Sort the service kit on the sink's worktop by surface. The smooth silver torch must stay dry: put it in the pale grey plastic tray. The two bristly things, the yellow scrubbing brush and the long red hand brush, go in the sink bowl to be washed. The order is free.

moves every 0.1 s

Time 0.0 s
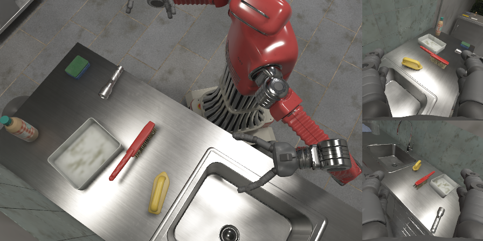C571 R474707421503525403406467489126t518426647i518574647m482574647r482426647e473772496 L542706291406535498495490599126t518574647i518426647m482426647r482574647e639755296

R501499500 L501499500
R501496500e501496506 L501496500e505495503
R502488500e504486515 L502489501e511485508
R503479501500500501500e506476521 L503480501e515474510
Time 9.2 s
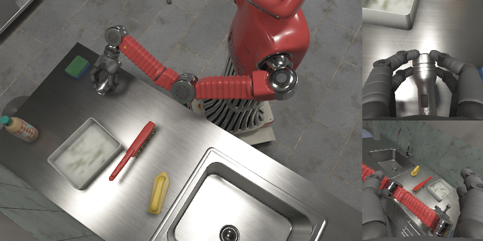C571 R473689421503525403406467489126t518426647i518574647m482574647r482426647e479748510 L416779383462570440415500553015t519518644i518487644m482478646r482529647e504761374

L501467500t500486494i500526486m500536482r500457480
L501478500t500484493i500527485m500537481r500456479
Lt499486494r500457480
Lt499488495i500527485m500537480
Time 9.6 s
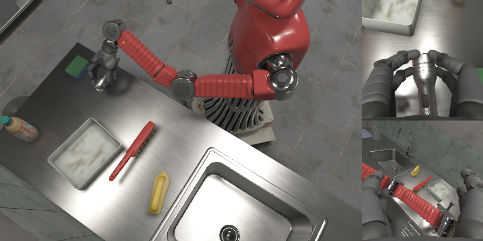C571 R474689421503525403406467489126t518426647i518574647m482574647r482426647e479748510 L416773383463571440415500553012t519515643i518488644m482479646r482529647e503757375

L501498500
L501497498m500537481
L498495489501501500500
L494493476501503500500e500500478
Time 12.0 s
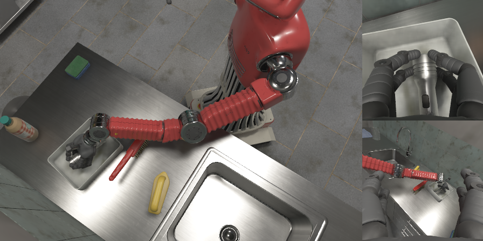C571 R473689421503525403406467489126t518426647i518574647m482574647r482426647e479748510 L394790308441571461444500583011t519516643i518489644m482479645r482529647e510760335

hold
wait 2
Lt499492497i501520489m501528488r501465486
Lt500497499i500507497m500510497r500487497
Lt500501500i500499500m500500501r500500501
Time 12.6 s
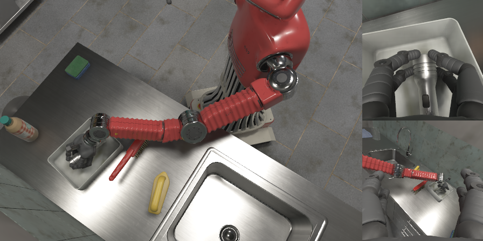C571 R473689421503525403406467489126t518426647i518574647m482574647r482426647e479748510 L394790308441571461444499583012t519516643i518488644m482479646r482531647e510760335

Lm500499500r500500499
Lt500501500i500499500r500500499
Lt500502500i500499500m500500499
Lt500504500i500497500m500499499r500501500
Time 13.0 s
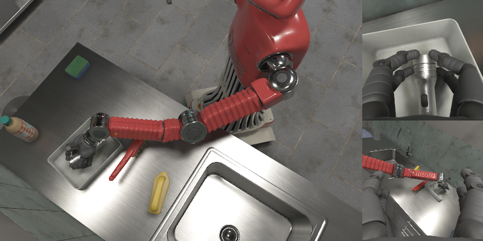C571 R474689421503525403406467489126t518426647i518574647m482574647r482426647e479748510 L394790308441571461444499583015t519518643i518487644m482476646r482533647e510760335

L501499500t500510502i500488502m500493500r500505500
Lt499516503i500477502m500488500r500509500
Lt499516503i500475502m500487501r500511500
Lt499514501i500481501m500487500r500511499
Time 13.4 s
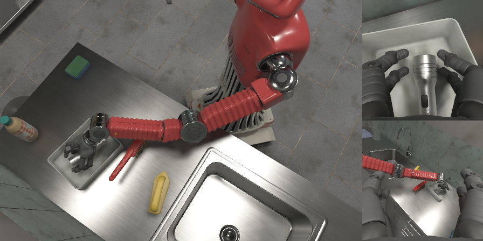C571 R474689421503525403406467489126t518426647i518574647m482574647r482426647e479748510 L394790308441571461444499583054t518534646i518465646m482465646r482542647e510759335

Lt500509501r500507500
Lm500495500r500503500
Lt500503500r500499500
hold
Lr500497500
Lr500497500
Lr500497500
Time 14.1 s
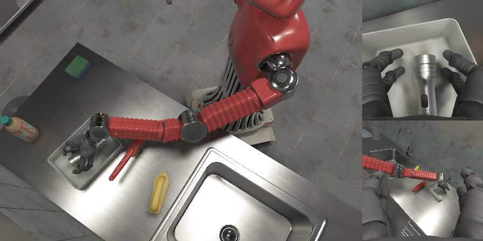C571 R474689421503525403406467489126t518426647i518574647m482574647r482426647e479748510 L394790308441571461444499583068t518542646i518459646m482458646r482543647e510759335

hold
L501498500
R502495500 L501495500
R502490501e502491503 L501489500e500493503
R502485501e504485505 L501483500e500486506
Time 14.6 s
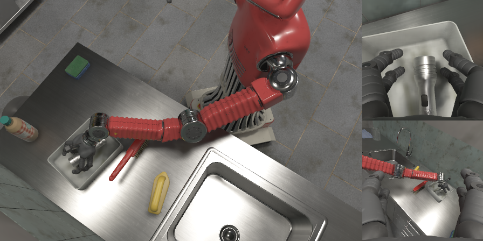C571 R474686421503525403406467489126t518426647i518574647m482574647r482426647e479747510 L394787307441571461444499583068t518542646i518459646m482458646r482542647e510758335

R503480501e504480505 L502478501e500481509
R503477500500500501500e503478502 L502476501e500479509
R501473500e502475500 L501473499e500477508
R501477500e503478501 L500477500e500478506
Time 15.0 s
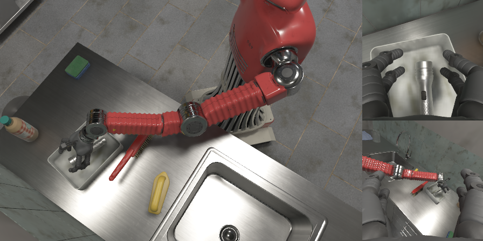C571 R474677421503525403406467489126t518426647i518574647m482574647r482426647e480737511 L394777308441571461444499583068t518542646i518459646m482458646r482542647e510750338

R502480500e503482501 L501480500e500480505
R502482500e503484501 L501482500e501481505
R501482500e503484501 L501482500e501481505
R501482500e503484501 L501481500e501479505
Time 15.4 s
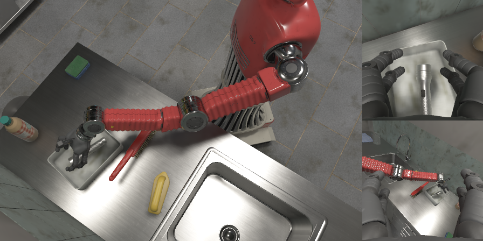C571 R474670421503525403406467489126t518426647i518574647m482574647r482426647e481729512 L394771307441571461444499583068t518542646i518459646m482458646r482542647e510741341

R501480501e503482501 L501479500e501478504
R501480500e502482501 L501479501e500478504
R501480500e502482501 L501481500e501479504
R501482500e502483501 L501482501e501479504
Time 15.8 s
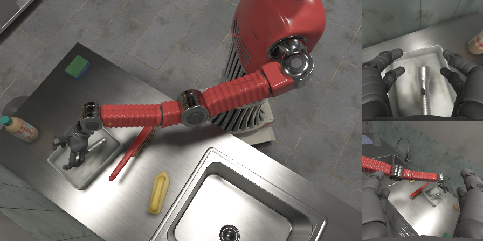C571 R474662421503525403406466489126t518426647i518574647m482574647r482426647e482722512 L394763307441571461444499583068t518542646i518459646m482458646r482542647e510732342

R501479501e502481501 L501479500e500477504
R502480500e502482501 L501480500e500478504
R502482500e502484501 L501481500e500480503
R501483500e502484501 L501482500e501481503
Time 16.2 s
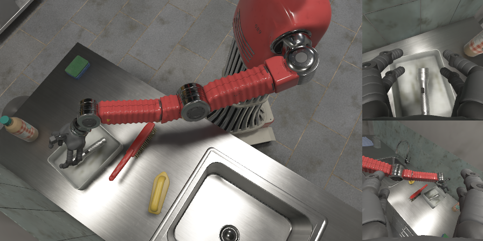C571 R474655421503525403406467489126t518426647i518574647m482574647r482426647e482714512 L394756307441571461444499583068t518542646i518459646m482458646r482542647e509723344

R500483500e502484501 L501482500e501481503
R501480501e502482500 L501480501e500478503
R502479501e501481500 L501480501e501477503
R501479500e501481501 L501479500e500478503
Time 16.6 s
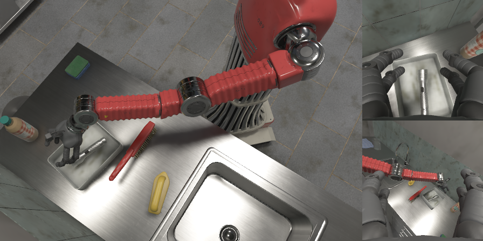C571 R474647421503525403406467489126t518426647i518574647m482574647r482426647e483706512 L394748308441571461444499583068t518542646i518459646m482458646r482542647e509714345

R501481500e501482501 L501481500e501479503
R501482500e502483501 L501482500e500479502
R502481500e501483501 L501480500e500479502
R502482500e501483501 L502481500e500481502
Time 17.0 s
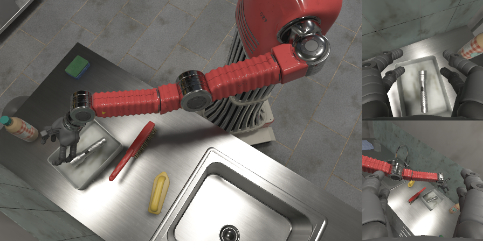C571 R474640421503525403406467489126t518426647i518574647m482574647r482426647e483699513 L394741307441571461444499583068t518542646i518459646m482458646r482542647e509705346

R501481500e501482501 L501481500e501479503
R501482501e501484501 L501483501e500479503
R501485501500500499500e502487502 L501485501e500480503
Re502492502 L501491501e501488503
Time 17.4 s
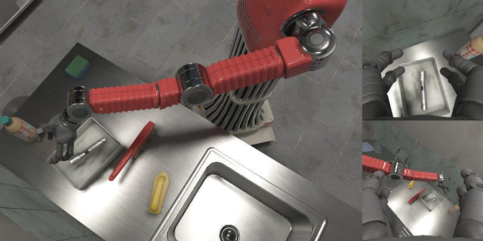C571 R474634421503525403406467489126t518426647i518574647m482574647r482426647e484692513 L394735308441571461444499583068t518542646i518459646m482458646r482542647e509697347

R501497500
hold
hold
hold
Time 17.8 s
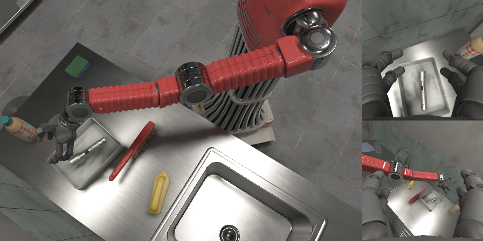C571 R473634421503526403406467488126t518426647i518574647m482574647r482426647e484691514 L394735308441571461444499583068t518542646i518459646m482458646r482542647e509695347

hold
L508501502500499500500t500503500i500496500m500496500r500503500
L515505505500498500500t500507500i500493500m500493500r500507500
L521509507500497499500t500510500i500490500m500490500r500510500
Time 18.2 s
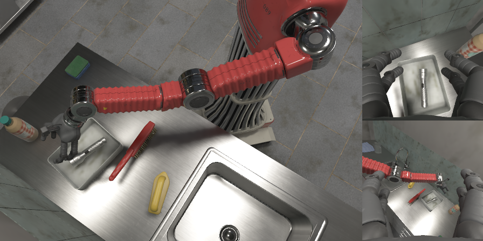C571 R473634421503525403406467488126t518426647i518574647m482574647r482426647e484691513 L398737309442571460443499582077t518547647i518454646m482454647r482546647e511704346

L527509511500495499500t500510500i500490500m500490500r500510500
L533512514500494499500
R502498501 L540517517501493499500
L544518517501493499500e527548502
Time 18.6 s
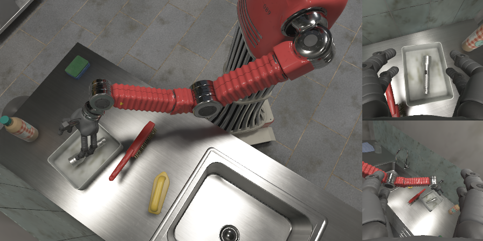C571 R474634421503525403406467488126t518426647i518574647m482574647r482426647e484691513 L412743315447572456436499577093t518555647i518446646m482446647r482554647e519724347

L547520518501492499500e529544503
L549521519501491498500
L548520519501491498500
L548521520501492498500
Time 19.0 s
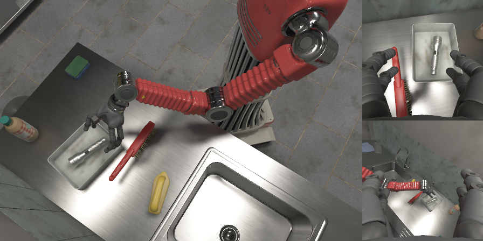C571 R474634421503525403406467488126t518426647i518574647m482574647r482426647e484691513 L431752323453574451427500569093t518555647i518446646m482446647r482554647e532741349

L548522520501492498500e531532510
L547521519501491499500e531528510
L548521519501491498500e532526511
L546520519501492498500e531523513
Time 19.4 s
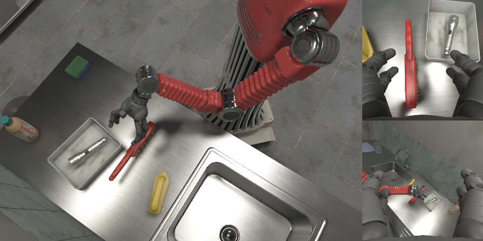C571 R474634421503525403406467488126t518426647i518574647m482574647r482426647e484691513 L451761330460575447420500560093t518555647i518446646m482446647r482554647e545754354

L541518517501493498500e528519512
L532514513501494499500e523515510
L520508508501496499500e514508506
L509503504
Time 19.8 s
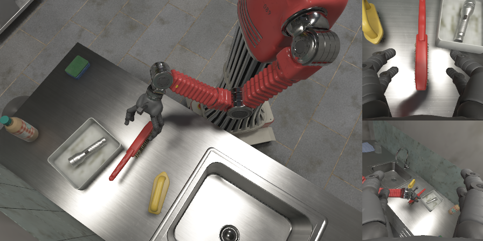C571 R474634421503525403406467488126t518426647i518574647m482574647r482426647e484691513 L462766335465576446416500555093t518555647i518446646m482446647r482554647e555760358

hold
hold
hold
L498508495t500493500i500504500m500504500r500497500
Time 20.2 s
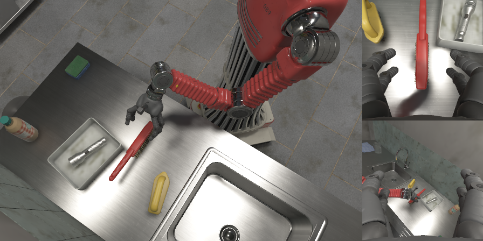C571 R474634421503525403406467489126t518426647i518574647m482574647r482426647e484691513 L463767335465577446416500554093t518555647i518446646m482446647r482554647e555760358

L495518491t500490500i500508500m500507500r500493500
L494527488t500488500i500511500m500510500r500490500
L493531487500499501500t500492500i500512500m500511500r500489500
L495531490t500495500i500512500m500512500r500488500e506503495
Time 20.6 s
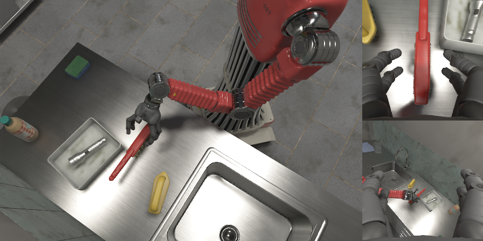C571 R474634421503525403406467489126t518426647i518574647m482574647r482426647e484691514 L460779330466577446415500553069t518542647i518458646m482457647r482544647e557761357

L497528494t500497500i500512500m500512500r500488500
L499522497t500496500i500512500m500512500r500488500
L500517499t500494500i500512500m500512500r500488500
L501509500t500491500i500512500m500512500r500488500
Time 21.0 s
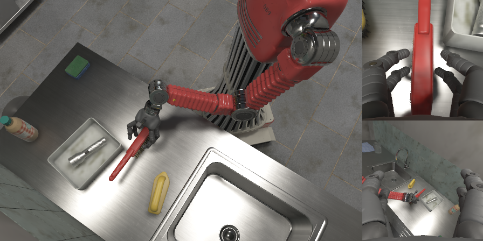C571 R474634421503525403406467489126t518426647i518574647m482574647r482426647e484691513 L459788329465576446415500553049t518537647i518472646m482470647r482530647e559762356

Lt500490500i500512500m500512500r500488500
Lt500489500i500512500m500512500r500488500
Lt500489500i500499500m500512500r500488500
Lt500499499i500501499m500501499r500499499
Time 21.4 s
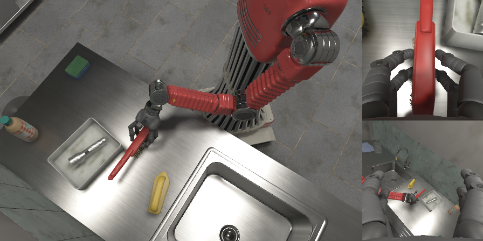C571 R474634421503525403406467489126t518426647i518574647m482574647r482426647e484691513 L459788329465576446415500553034t518526647i518477647m482483647r482517647e559762357

Lt500491497i500518493m500512494r500488494
Lt500483493i500536483m500525486r500475487
Lt500474489i500541478m500533481r500467481
Li500538479m500530483
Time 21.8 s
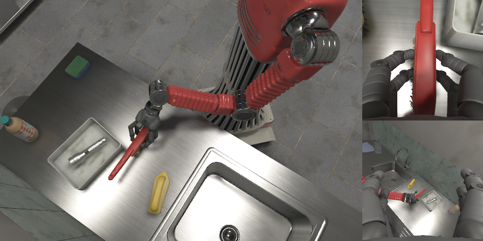C571 R474634421503525403406467489126t518426647i518574647m482574647r482426647e484691513 L459788329465576446415500553030t518526646i518481646m482486644r482516645e559762357

L501497501i500537480m500528485
L500492501r500468483
L500484500
L500472500
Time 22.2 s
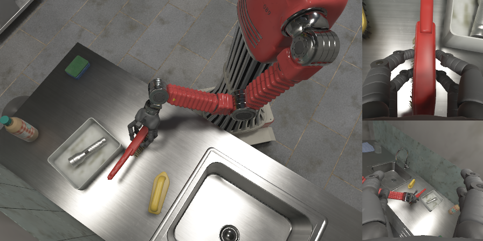C571 R473634421503525403406467489126t518426647i518574647m482574647r482426647e484691513 L459785329465577446415500553030t518526646i518481646m482486644r482516645e559762357

L501464501e491495496
L501462501
L501465500
L501479500
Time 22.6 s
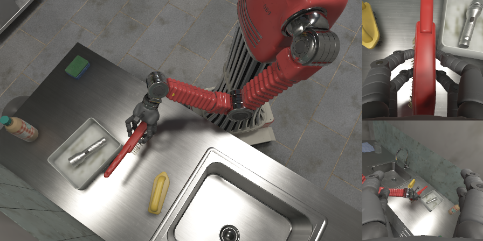C571 R474634421503525403406467488126t518426647i518574647m482574647r482426647e484691513 L459771329465577446416499554030t518526646i518481646m482486644r482516645e555760356

L501490500499500500500
hold
hold
L509494493500498500500
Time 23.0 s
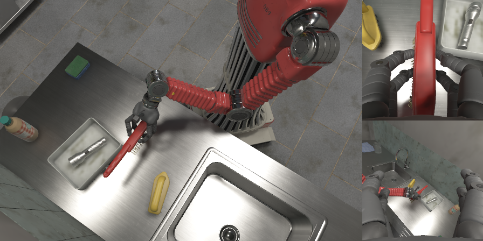C571 R474634421503525403406467489126t518426647i518574647m482574647r482426647e484691513 L459770329465576445416500553030t518526646i518481646m482486644r482516645e554759356

L518489484500496500500
L529484474500493500500e512503487
L535482469500492500500e514503483
L539482465500490500500e517504483
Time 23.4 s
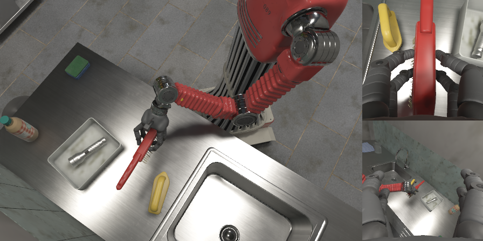C571 R474634421503525403406467488126t518426647i518574647m482574647r482426647e484691513 L471764318471577443411500545030t518526646i518481646m482486644r482516645e558760351

L540484464500490500500e517504487
L541487463500490500500e517506498
L541492464499490500500e515508509
L543497463499489500500e517509511
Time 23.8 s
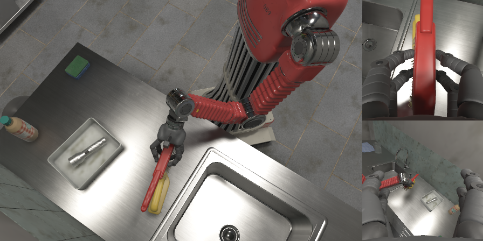C571 R474634421503525403406467488126t518426647i518574647m482574647r482426647e484691513 L488761302479577439405500532030t518526646i518481646m482486644r482516645e565763349

L543502464499489500500t500474489i500538479m500527486e520507502
L542508465500489500500e524506495
L541515465500489499500e527506493
L539521467500490499500e529505496
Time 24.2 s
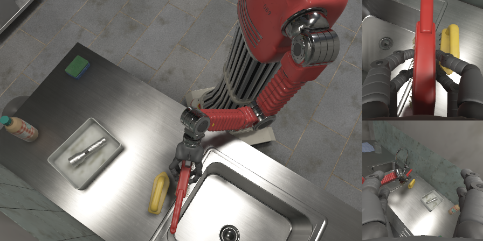C571 R474634421503525403406467488126t518426647i518574647m482574647r482426647e484691513 L506766288489577437401500517030t518526646i518481646m482486644r482516645e575766349

L538525470499491500500e530505499
L537528471499491500500e530505501
L536530472500491500500e526504501
L536531471500490500500e525502500
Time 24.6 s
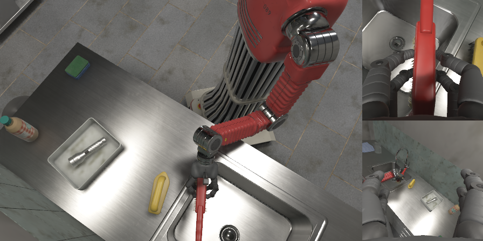C571 R474634421503525403406467489126t518426647i518574647m482574647r482426647e484691513 L521778275497577436400500504030t518526646i518481646m482486644r482516645e586767349

L535532471500491500500
L535532471499491500500
L534532472499491500500
L534533472500491500500e515499497
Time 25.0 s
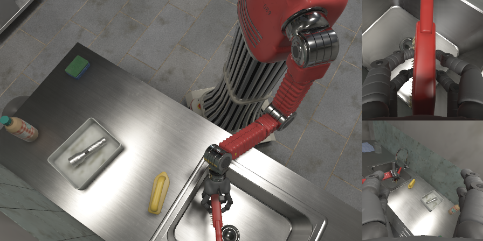C571 R474634421503525403406467488126t518426647i518574647m482574647r482426647e484691513 L535793263506577436400500491030t518526646i518481646m482486644r482516645e594768349

L534533472500491500500e513499495
L533533472500491500500m500527487r500469484e510498494
L533534473500491500500e508498494
L532533473499491500500e505498492
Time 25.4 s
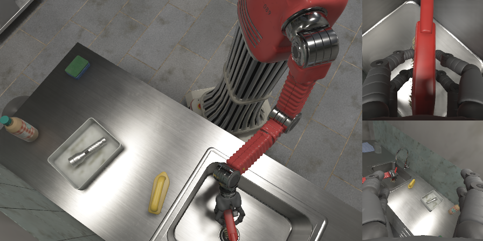C571 R474634421503525403406467489126t518426647i518574647m482574647r482426647e484691513 L549807252514577438402500478030t518526646i518481646m482486644r482516645e599767347

L531533474499492500500e503498491
L527532478500493500500e500497491
L521530482500494500500
L515529487500496500500e491500497
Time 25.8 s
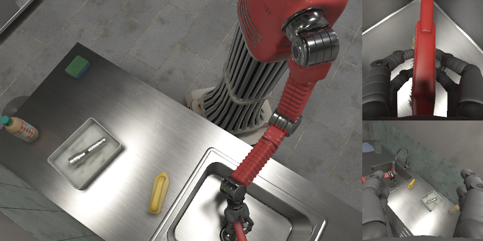C571 R474634421503525403406467489126t518426647i518574647m482574647r482426647e484691513 L560821243520577439405500469030t518526646i518481646m482486645r482516645e599766343

L510527492e487502502
L505522498500499500500e488501504
L502515500e493500501
L501508501
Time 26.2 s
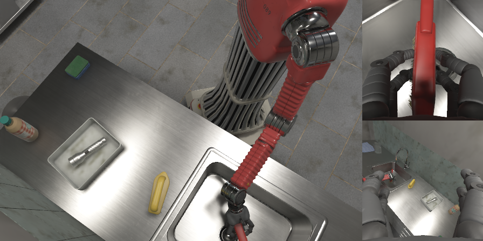C571 R474634421503525403406467489126t518426647i518574647m482574647r482426647e484691513 L562831241521577440406501467030t518526646i518481646m482486645r482516645e594766343

hold
hold
hold
L500499500t500486496i500521492m500514495r500484494
Lt500499500i500501500m500501500r500499500
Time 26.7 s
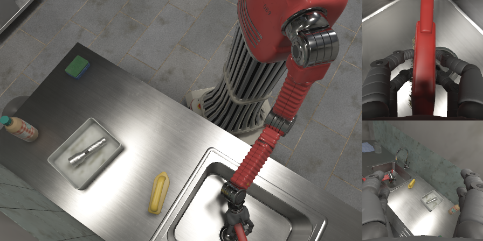C571 R474634421503525403406467489126t518426647i518574647m482574647r482426647e484691513 L562831241521577439406500467030t518526646i518480646m482486645r482516645e594766343

Lt500501500i500499500m500499500r500501500
hold
Lt500501499m500500499r500500499
Lt500501500i500500499m500500499r500500499
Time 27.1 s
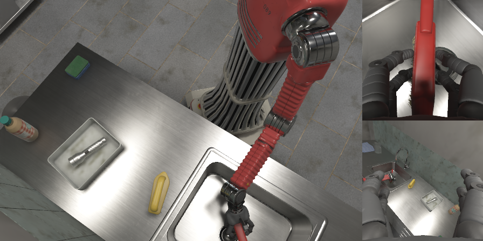C571 R474634421503525403406467489126t518426647i518574647m482574647r482426647e484691513 L562831241521577439406500467035t518529646i518478646m482484645r482518645e594766343

Lt500505500i500496500m500495500r500505500
Lt500510501i500488500m500485501r500515501
Lt500512500i500485500m500480501r500519501
Lt500509500m500483501
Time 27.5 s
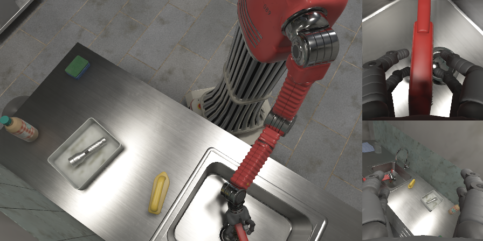C571 R474634421503525403406467489126t518426647i518574647m482574647r482426647e484691513 L562831241521577439406500467057t518539646i518467646m482469646r482533646e594766343

Lt500504500i500493500
Lt500500501
Lt500498500
Lt500497500
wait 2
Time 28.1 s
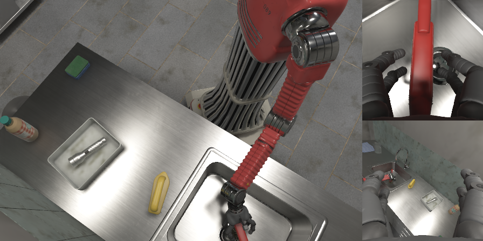C571 R474634421503525403406467489126t518426647i518574647m482574647r482426647e484691513 L562831241521577439406500467061t518539647i518462646m482463646r482538646e594766343

hold
L500486503t500503500i500496500m500496500r500504500
L498473506500501500500t500507500i500492500m500492500r500508500
L495463511500503500500t500510500i500489500m500489500r500510500
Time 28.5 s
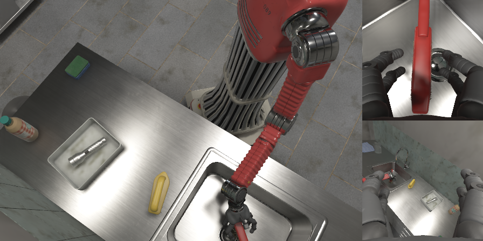C571 R474634421503525403406467488126t518426647i518574647m482574647r482426647e484691513 L561824243521577439405500468069t518543647i518458646m482458646r482542646e595767345

L492460516500506500500r500508500e514503512
L487457522500509500500e516502514
L482459526500511500500e513502514
L476462528500510500500e506502513
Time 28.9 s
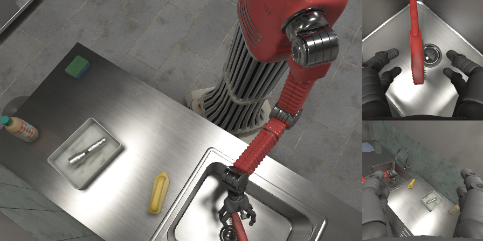C571 R474634421503525403406467488126t518426647i518574647m482574647r482426647e484691513 L554807252512577437402500481082t518549647i518451646m482451646r482548646e601768350

L471464529500509500500e499502510
L468466529500508500500e493502509
L466467530500508500500e488502508
L466469529500507500500e485502506
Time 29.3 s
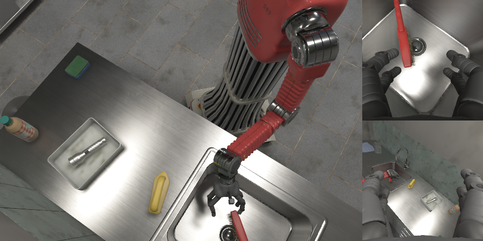C571 R474634421503525403406467489126t518426647i518574647m482574647r482426647e484691513 L541794264505576436400500493082t518549647i518451646m482451646r482548646e599769354

L465470530500506500500e481502505
L464471528500506500500e479501503
L462471528500506500500e476500502
L461473527500506501500e473498501
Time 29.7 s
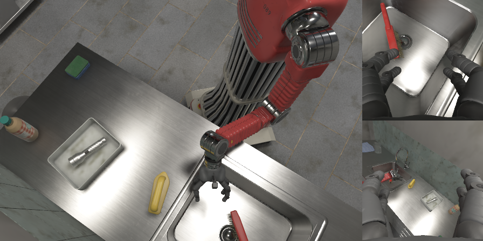C571 R474634421503525403406467489126t518426647i518574647m482574647r482426647e484691513 L525782276499576435400500501082t518549647i518451646m482451646r482548646e590769355

L459474527500506501500
L458475525500507500500
L457476524500507500500
L456478522500507500500e467493498
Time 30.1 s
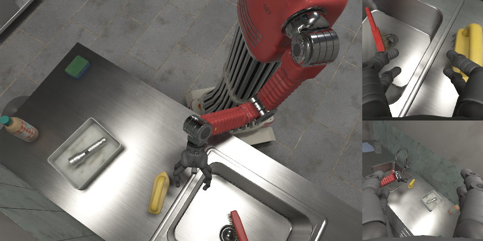C571 R474634421503525403406467489126t518426647i518574647m482574647r482426647e484691513 L507772286493576436401500511082t518549647i518451646m482451646r482548646e577767356

L455480521501507500500e466491497
L454482519501507500500e466490498
L457484517500507500500e469489500
L464487513500506501500
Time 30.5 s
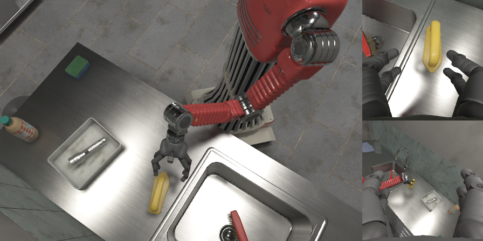C571 R473634421503525403406467489126t518426647i518574647m482574647r482426647e484691513 L488766294487576437402500521082t518549647i518451646m482451646r482548646e563763355

L474490509500504501500
L486494505
L495497502500501500500
hold
